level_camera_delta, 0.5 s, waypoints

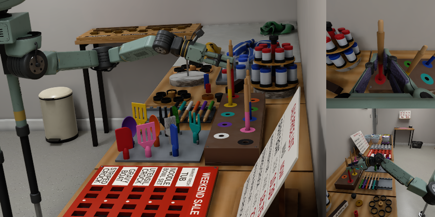R 195 467 1908, 92 33 -20, -21 0 -98, 13. Base. Camera 655, -3 31 95, 100 8 0

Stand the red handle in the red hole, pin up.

R500536500500499500487
